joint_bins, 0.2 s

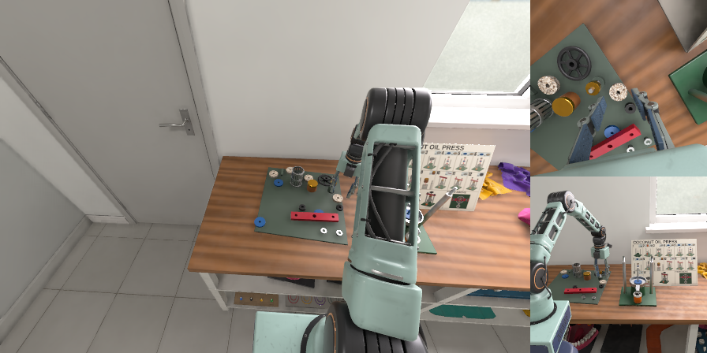R joints 10 53 -8 80 9 48 2, 594 -159 72, -1 0 -100, -40 -92 1, 58. Torso joints 399. Base. Camera 2 140 737, 70 4 -71, 6 -100 0

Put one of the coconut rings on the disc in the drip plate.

128 129 128 128 128 127 128 108 128 128 128 128
